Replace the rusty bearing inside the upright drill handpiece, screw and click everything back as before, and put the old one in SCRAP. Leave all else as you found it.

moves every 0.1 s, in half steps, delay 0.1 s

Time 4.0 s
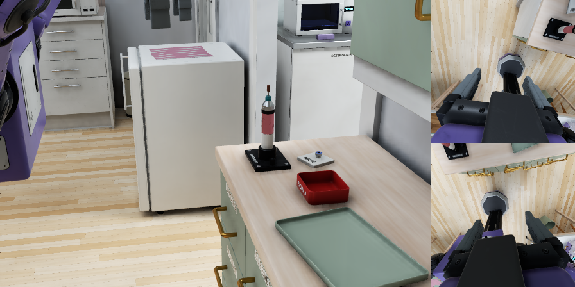C521 R476532463500600500521500402094e439512396 L479545575500600500520500402094e404509608

hold
B505500503
B518500509
B534501517
B545501523
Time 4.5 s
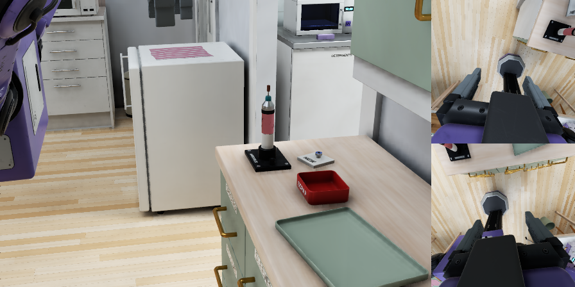C521 R479531465501600500522500402094e443512397 L481544577501600500522500402094e406509609

L516508508 B549501523
B543501520
L496498498 B530500515
B513500507
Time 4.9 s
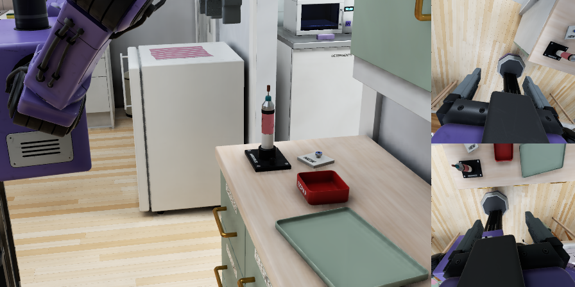C521 R504533479499600500529500404094e469512407 L498546591499600500529500404094e417509615

hold
hold
hold
hold
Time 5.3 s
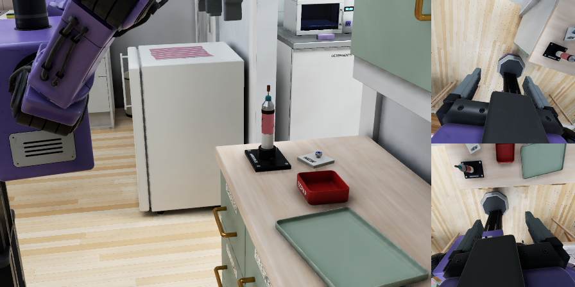C521 R502532478501600500529500404094e473511409 L495544590501600500529500404094e419509616

hold
hold
hold
hold
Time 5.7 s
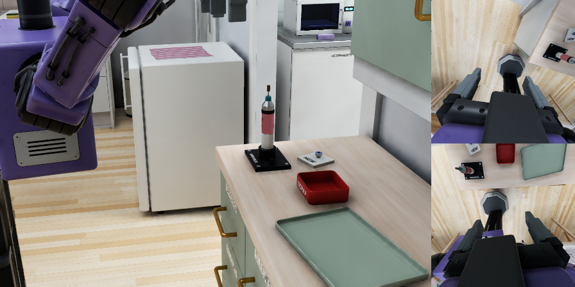C521 R504532479500600500529500404094e473512409 L497545591500600500529500404094e419509616

hold
hold
hold
hold
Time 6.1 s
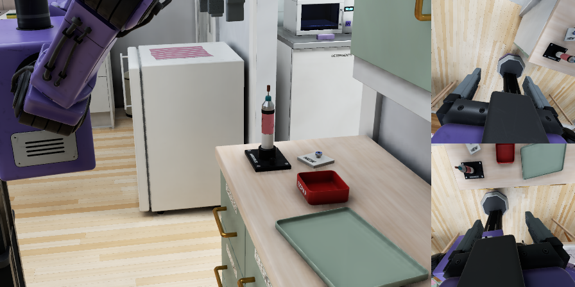C521 R504532479500600500529500404094e473512408 L497545591500600500529500404094e419509616

R496512495500484500500 L505504486500500500460
R494526492500466500500 L510508470500500500460
R495548486500442500500 L521516449500500500460
R494566482500426500460e529562468 L531524432500500500469
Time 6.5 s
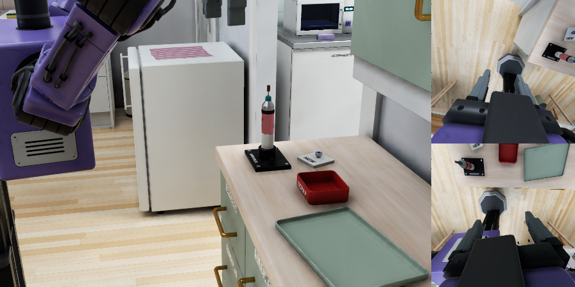C521 R503535478500600500540500409094e474513407 L498546588500600500529500404046e420508615

R493586478500416500460e531578462 L541532411
R490602473500412500460e527590457 L547538397
R488610471500412500469e517592457 L550540387e571496444
R487608472500412500500e509588458 L550542384e573500437
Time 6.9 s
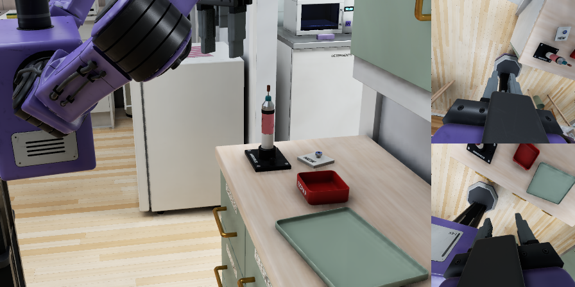C521 R502550474500600500579500439038e479525401 L505552573500600500529500404025e428507609

R488596477500414500500 L552542383e571506431
R491582482500418500500 L552542383e571508424
R493562488498434501500 L552542383e570514420
R496544491498452501500 L550542384e568518414
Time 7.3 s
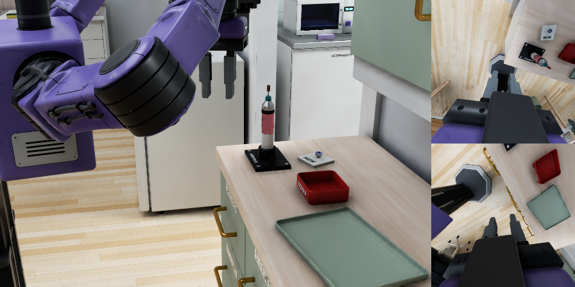C521 R500567470500600500599500485030e479540395 L514559553499600501529501404025e441507597

R496526495500472500500 L550542387e564526412
L548544391e558530414
L542540406e548532421
L534536422e539530433
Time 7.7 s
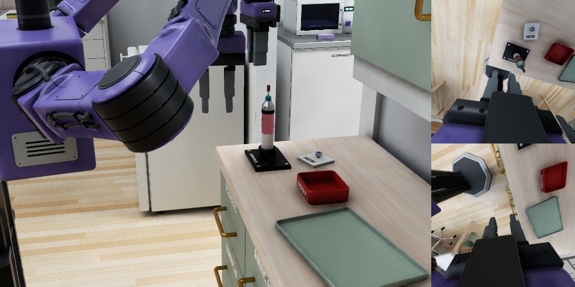C521 R500571469500600500600500502030e479544393 L523566533499600500529501404025e452511582

L525528444e527526450
L517520460
L510512477
hold
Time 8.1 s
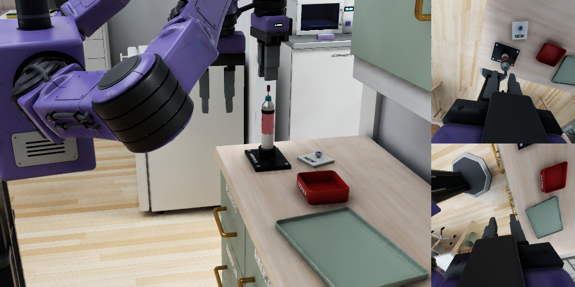C521 R500571469500600500600500502030e479544393 L527571524500600500529500404025e458516572

hold
hold
L498506501
L500514500500500500495
L500520500
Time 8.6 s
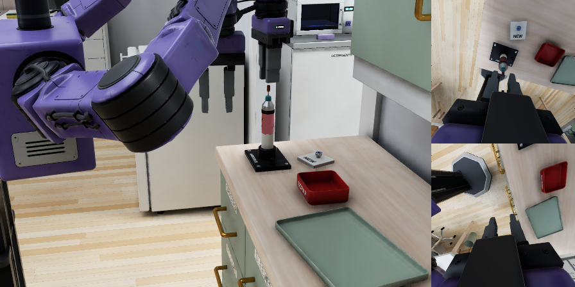C521 R499571469500600500600500502030e479544393 L527572523500600500529500404025e458516571

L499522498
L497522500
L497520500
L498514501
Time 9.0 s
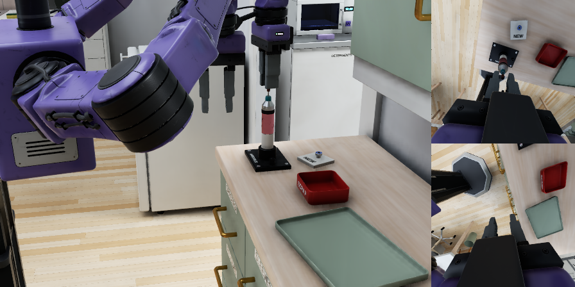C521 R500571469500600500600500502030e479544393 L527575523500600500529500404020e459517571

L500508500
hold
L500500500500500500481
hold
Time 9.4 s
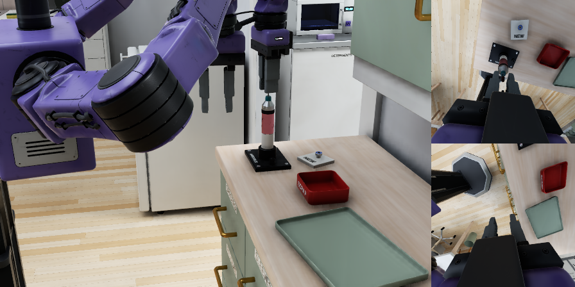C521 R500571469500600500600500502030e479544393 L527577523500600500529500404020e459517572

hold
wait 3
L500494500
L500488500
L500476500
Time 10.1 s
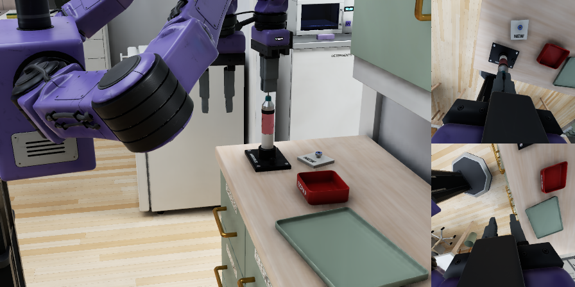C521 R500571469500600500600500502030e479544393 L527577523500600500529500404006e459517572

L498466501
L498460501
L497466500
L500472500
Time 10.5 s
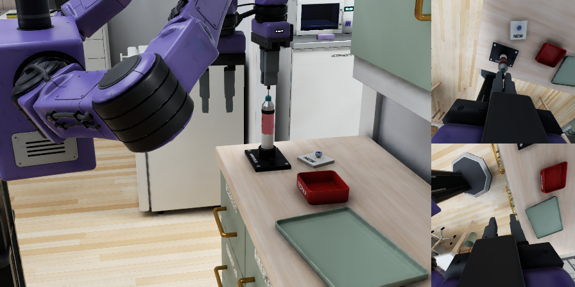C521 R499571469500600500600500502030e479544393 L527573523500600500529500404007e458516571

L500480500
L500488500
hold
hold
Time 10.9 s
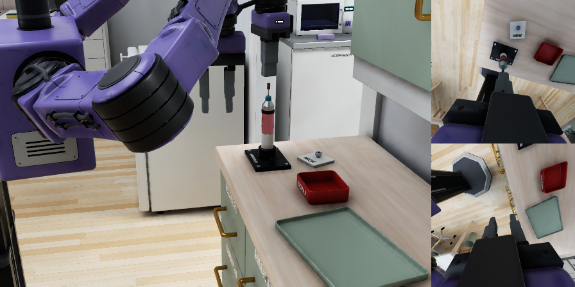C521 R500571469500600500600500502030e479544393 L527569523500600500529500404000e458515570

hold
L500500500500500500520
hold
hold
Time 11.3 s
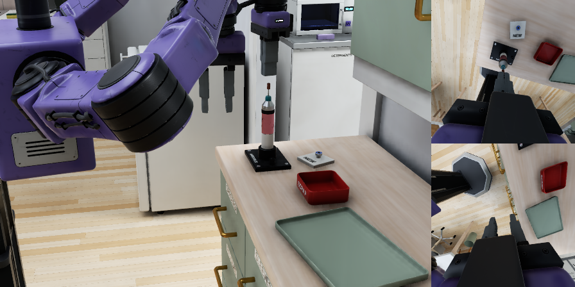C521 R499571469500600500600500502030e479544393 L527569523500600500529500404016e458515570

hold
L498502501
L498516501
L500530500
L500540500
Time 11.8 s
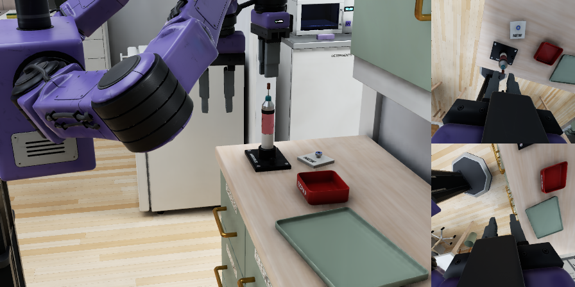C521 R499571469500600500600500502030e479544393 L527569523500600500529500404020e457515570

L500540500
L500530500
hold
L498506501
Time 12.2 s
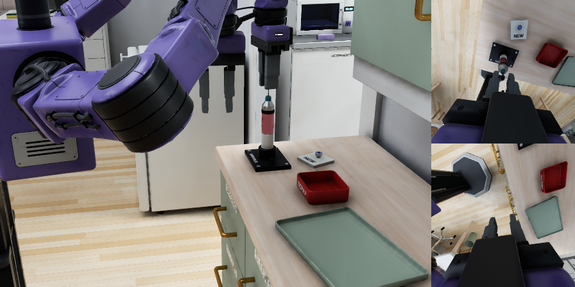C521 R500571469500600500600500502030e479544393 L527576523500600500529500404020e458516571

hold
L500500500
L500500500500500500480
hold
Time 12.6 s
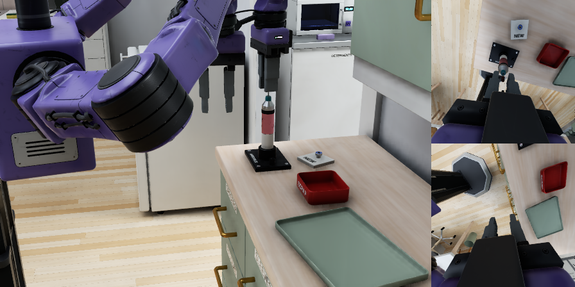C521 R499571469500600500600500502030e479544393 L527577523500600500529500404020e458516571

hold
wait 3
L500494500
L500488500
L500486500
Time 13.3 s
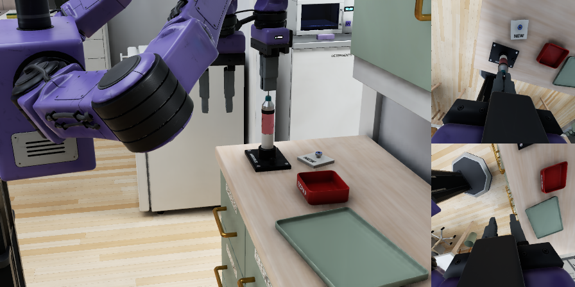C521 R500571469500600500600500502030e479544393 L527576523500600500529500404006e458516571

hold
hold
hold
hold
L500490500
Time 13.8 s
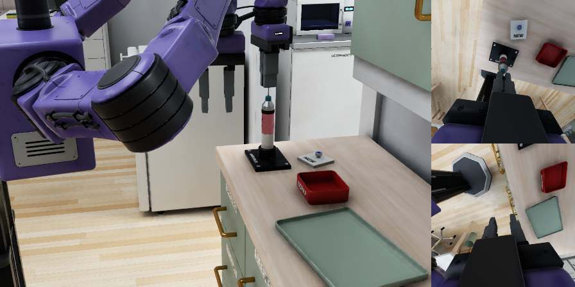C521 R499571469500600500600500502030e479544393 L527575523500600500529500404006e458516570

L498478501
L498468501
L498468501
L500478500
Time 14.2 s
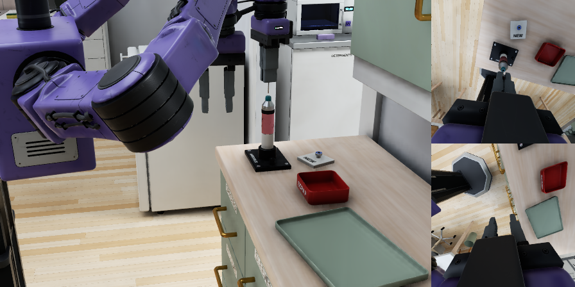C521 R499571469500600500600500502030e479544393 L527571523500600500529500404006e458515570

hold
hold
hold
hold
R505500514500500500495 L490498510
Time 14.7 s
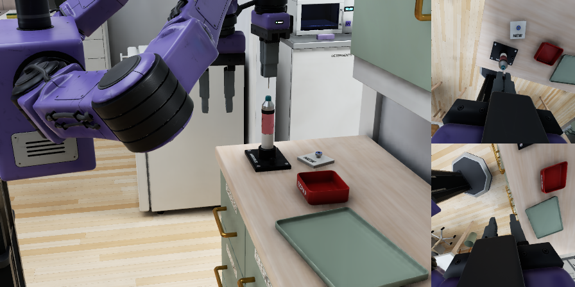C521 R500571469500600500600500502030e479544393 L527569523500600500529500404006e457515569

R513502528 L480498523e488488534
R525504546 L464496542e475478556
R533504563 L453496558e466472571
R543506583 L438492574e448466584
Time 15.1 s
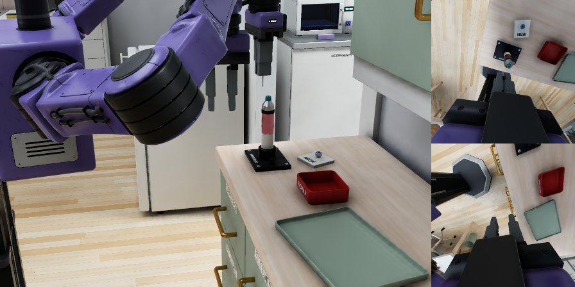C521 R502572474500600500600500502025e482542396 L523569527500600500529500404006e455513574

R548506597 L425492587e438466594
R554508605 L417492593e426470598
R556508608 L415492597e422478596
R558510609 L415492597e420486593
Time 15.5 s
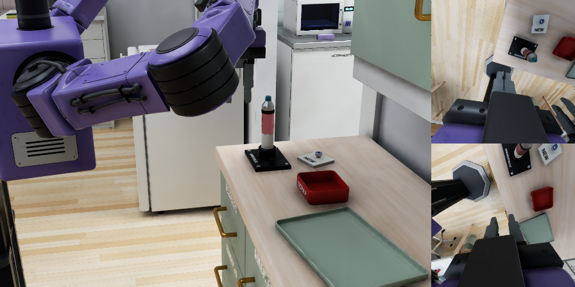C521 R511573491499600500600501502025e493539409 L511568541501600500529500404006e445507590

R558510609 L417492595e416496588
R555512606 L417494593e415504584
R553512600 L422498589
R545514586 L432500579
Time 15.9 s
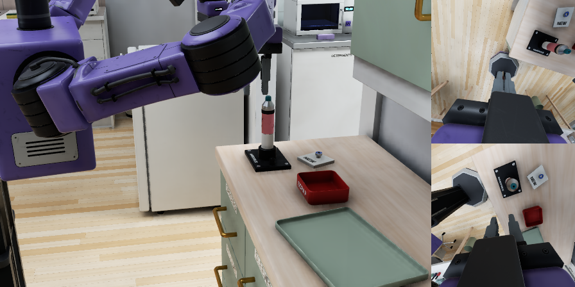C521 R520575509499600499600501502025e501538427 L496566557501600500529499404006e430505606

R537512572 L444502565
R529512551 L459504546
R521510534 L473504530
R513506518 L485504516
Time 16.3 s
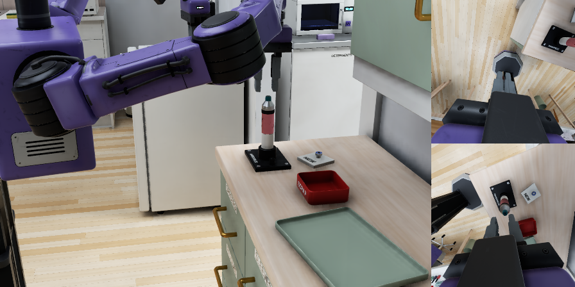C521 R526577521500600500600500502025e504538441 L487567568500600500529500404006e418508615

hold
hold
hold
R500506500e504512502
R498512501
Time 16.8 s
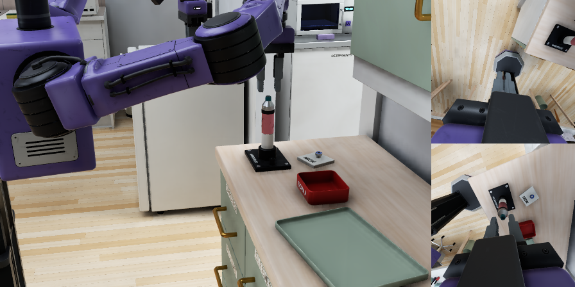C521 R527577523500600500600500502025e505539444 L486567570500600500529500404006e416508617

R498518501
R499518498
R499518498
R499518498
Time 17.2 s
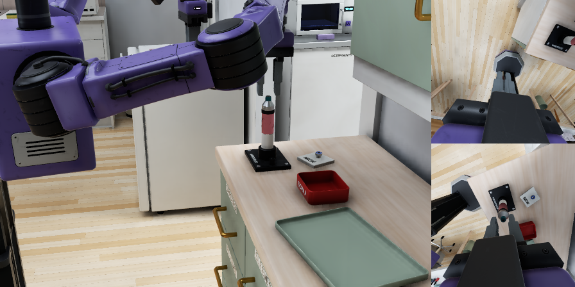C521 R527580523500600500600500502025e505541443 L486567570500600500529500404006e416508617

hold
hold
hold
R500500500500500500475
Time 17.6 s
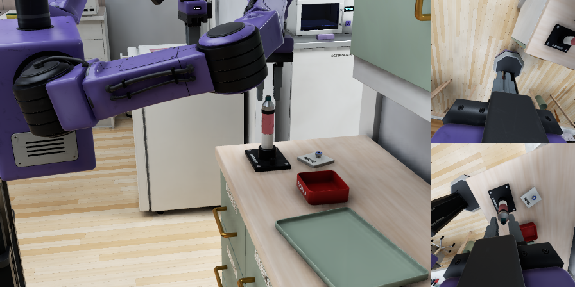C521 R527582523500600500600500502025e506542443 L486567570500600500529500404006e416508617

hold
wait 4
R500496500
R500490500
R500478500
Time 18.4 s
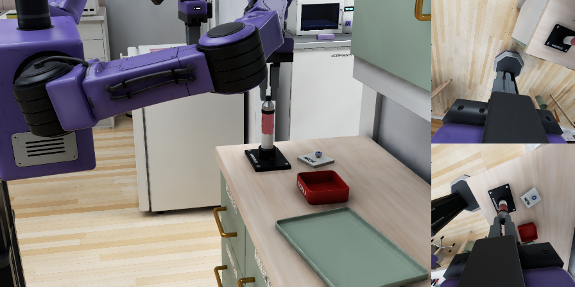C521 R527582523500600500600500502012e506542443 L486567570500600500529500404006e416508617

R499464498
R499440498
R499434498e490466507
R500442490e491472502
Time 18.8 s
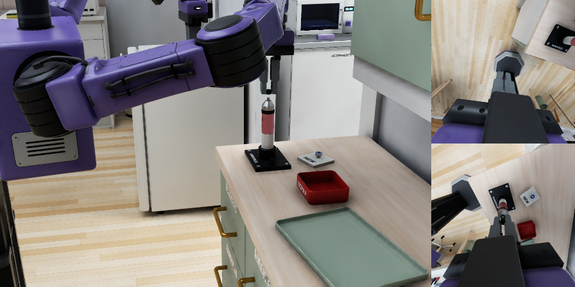C521 R527577523500600500600500502012e505539443 L486567570500600500529500404006e416508617

R502456479
R501482462
R500506447
R501540432
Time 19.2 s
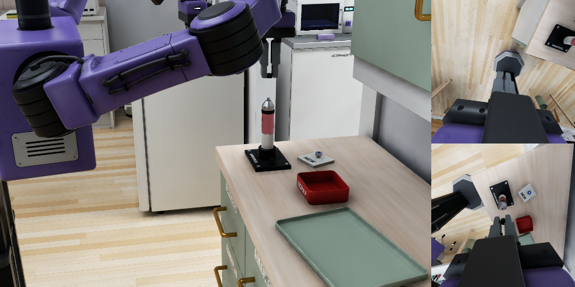C521 R527569520500600500600500502012e503535442 L486567570500600500529500404006e416509617

R501568422e497550420
R501588414e493564410
R501594412e487568412
R501596409e478562414
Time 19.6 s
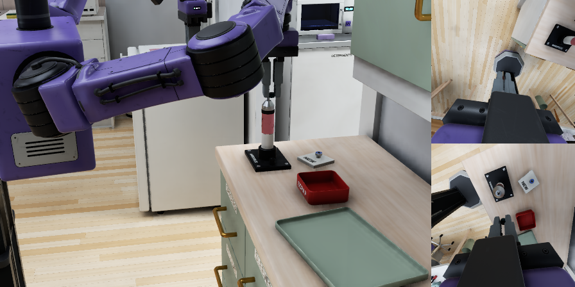C521 R527578507500600501600500502012e503542429 L486567570500600500529500404006e416509617

R501596412e473560420
R500598420e468560424
R500600430
R499598443
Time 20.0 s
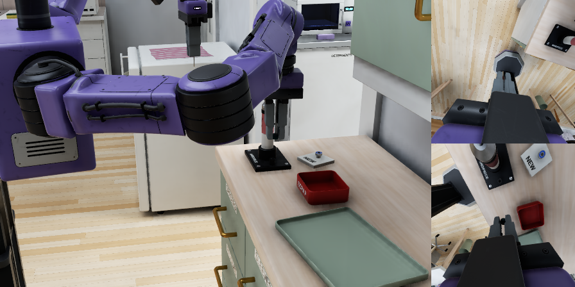C521 R528595492500600501600500502012e499553414 L486567570500600500529500404006e416509617

R502592456
R501580472
R499568486
R498548494e494522492
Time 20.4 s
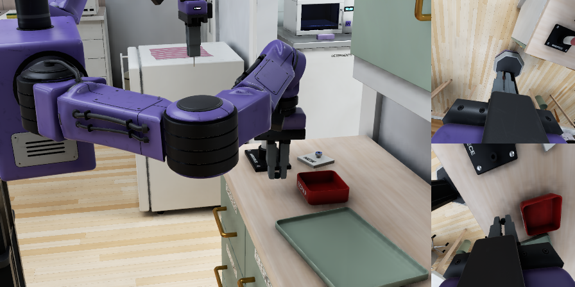C521 R528612483500600500600500502012e494560407 L486567570500600500529500404006e416508617

R499532498e496518495
Re498510497
hold
R500504500
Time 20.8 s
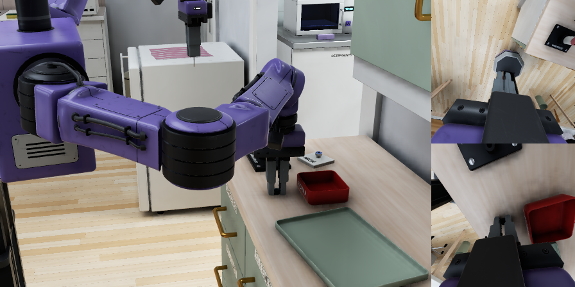C521 R528618483500600500600500502012e494563406 L486567570500600500529500404006e416509617

hold
hold
R500502500
R500502500500500500511
hold
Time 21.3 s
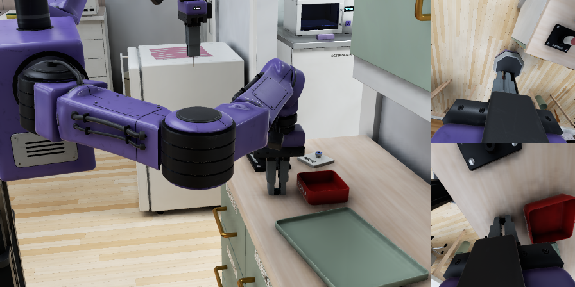C521 R528618483500600500600500502012e494563406 L485567570500600500529500404006e416509617

hold
hold
R500494500
R500482500
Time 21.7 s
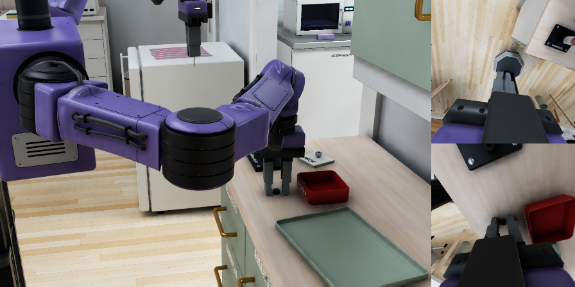C521 R528618483500600500600500502023e493563406 L486567570500600500529500404006e416509617

R500466500
R500444503500502500500
R499426506500510500516e505472506
R500408517500532500500e512460516 Le502498499
